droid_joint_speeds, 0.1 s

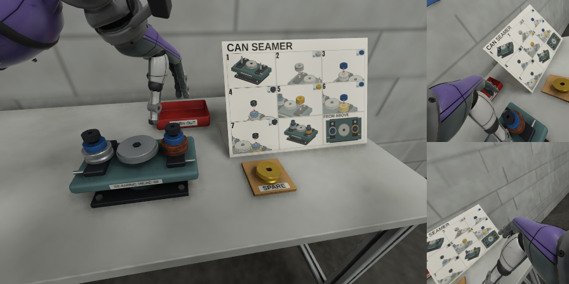R joints 52 69 23 121 -94 73 -106, 495 -299 228, 33 76 -56, 91 -42 -4, 96, tips 15 -12 123, 21 106 124, 4 106 125, -13 107 122. L joints 143 59 -77 119 80 -91 58, 506 202 187, 0 0 -100, -100 0 0, 96, tips 15 12 123, 24 -105 124, 6 -106 125, -10 -40 66. Torso joints 296. Base. Camera 204 25 343, 78 23 -59, 28 -96 0

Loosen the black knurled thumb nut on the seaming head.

[0.00, 0.00, 0.00, 0.00, 0.00, 0.00, 0.00, 0.00, 0.000, 0.000, 0.000, 0.000, 0.000, 0.000, 0.000, 0.000, 0.000, 0.000, 0.000, 0.000, -0.11, 0.07, -0.04, 0.13, -0.09, 0.08, 0.07, 0.00, 0.000, -0.024, 0.005, 0.004, 0.046, 0.005, 0.005, 0.030, 0.000, 0.000, 0.000, 0.000, 0.000, 0.000, 0.000, 0.00]
